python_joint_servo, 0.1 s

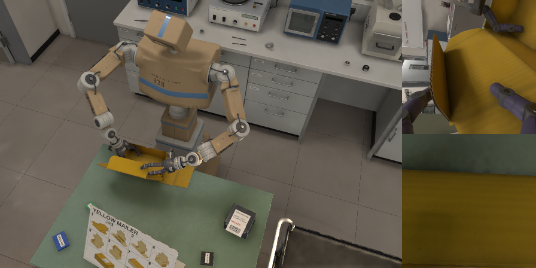R joints 97 16 -126 78 -31 25 -21, 452 -77 878, -3 47 -88, -100 -5 0, 76, tips 0 -46 146, 0 46 147. L joints 66 33 -65 77 -34 15 70, 562 62 1023, 37 -87 -33, -31 22 -92, 69, tips 0 37 146, 0 -48 147. Torso joints 516. Base. Camera 1348 584 2506, -58 -19 -79, -32 95 1
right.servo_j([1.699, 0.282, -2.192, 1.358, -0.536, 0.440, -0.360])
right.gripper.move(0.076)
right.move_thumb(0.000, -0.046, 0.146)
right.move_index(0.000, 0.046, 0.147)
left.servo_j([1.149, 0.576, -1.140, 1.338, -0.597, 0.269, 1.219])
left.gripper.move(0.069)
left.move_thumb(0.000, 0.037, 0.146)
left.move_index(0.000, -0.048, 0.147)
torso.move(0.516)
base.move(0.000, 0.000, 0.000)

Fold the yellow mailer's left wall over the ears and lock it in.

right.servo_j([1.677, 0.274, -2.200, 1.349, -0.530, 0.423, -0.365])
right.gripper.move(0.078)
right.move_thumb(0.000, -0.049, 0.146)
right.move_index(0.000, 0.046, 0.148)
left.servo_j([1.148, 0.577, -1.160, 1.349, -0.584, 0.257, 1.246])
left.gripper.move(0.039)
left.move_thumb(0.000, 0.025, 0.143)
left.move_index(0.000, -0.027, 0.145)
torso.move(0.517)
